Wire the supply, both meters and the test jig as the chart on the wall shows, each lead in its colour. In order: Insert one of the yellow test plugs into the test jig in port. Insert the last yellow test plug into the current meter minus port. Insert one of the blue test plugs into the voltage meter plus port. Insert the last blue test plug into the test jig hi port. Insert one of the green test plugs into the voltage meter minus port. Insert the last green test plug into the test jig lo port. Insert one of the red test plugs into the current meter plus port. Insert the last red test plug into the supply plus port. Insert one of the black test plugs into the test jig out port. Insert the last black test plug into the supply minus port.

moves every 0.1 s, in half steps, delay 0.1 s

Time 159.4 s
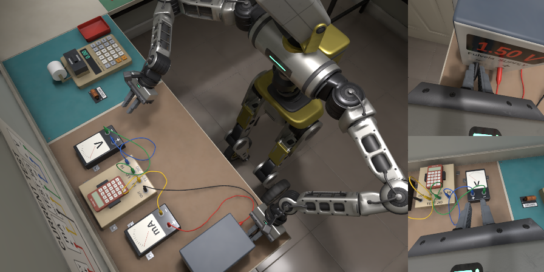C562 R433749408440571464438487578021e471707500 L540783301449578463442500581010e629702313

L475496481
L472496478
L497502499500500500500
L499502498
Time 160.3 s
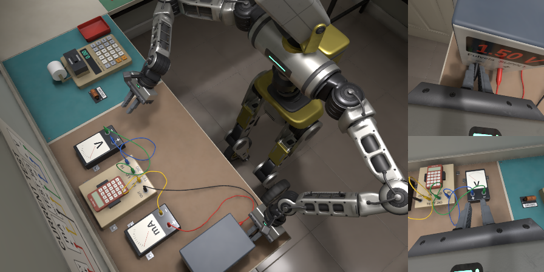C562 R432749408440571464438487578021e471707500 L540784300450579464442500581010e628702313

hold
hold
hold
L500500500500500500511
hold
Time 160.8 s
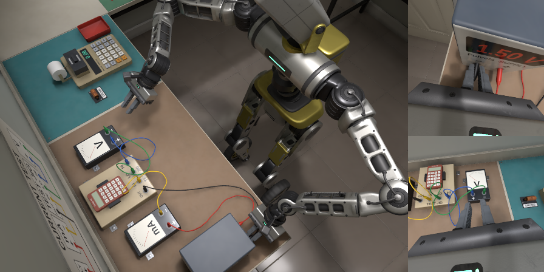C562 R432749408440571464438487578021e471707500 L540784300450579464442500581010e628702313

hold
L507490505
L517474512
L527456518
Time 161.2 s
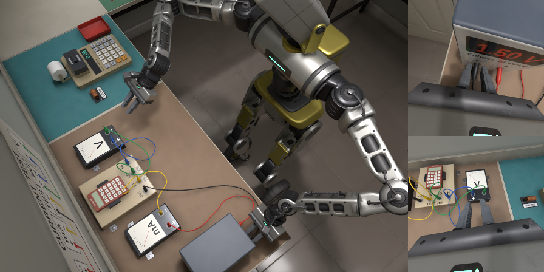C562 R432749408440571464438487578021e471707500 L540783301450579464442500581021e629701313

L533440522
L533426522
L528416522
L526416521
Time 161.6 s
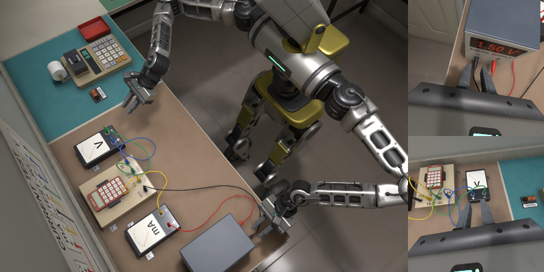C562 R432749408440571464438487578021e471707500 L547770305450579464441500581021e641699318

L524420517
L520432514
L514448511
L507472505
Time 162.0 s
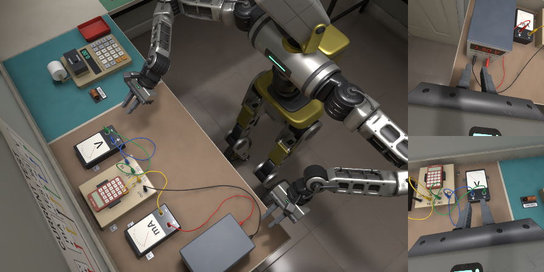C562 R432749408440571464438487578021e471707500 L552752309450579464442500581021e652699325

L503490501
hold
hold
L500502500
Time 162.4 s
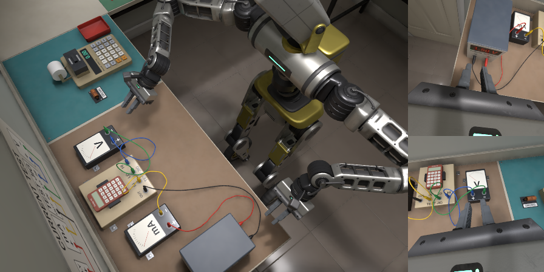C562 R432749408440571464438487578021e471707500 L554748310450579464442500581021e653699326

hold
hold
hold
hold
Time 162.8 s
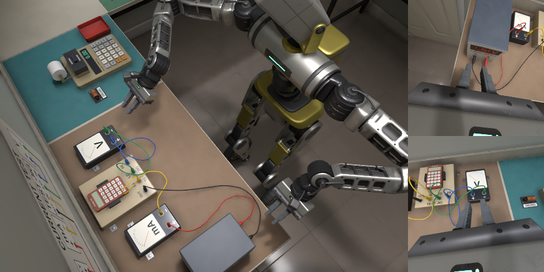C562 R432749408440571464438487578021e471707500 L554749310450579464442500581021e653699326

hold
hold
hold
hold
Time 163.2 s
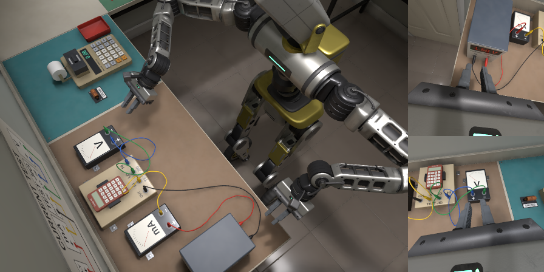C562 R432749408440571464438487578021e471707500 L554749310450579464442500581021e653699326

done
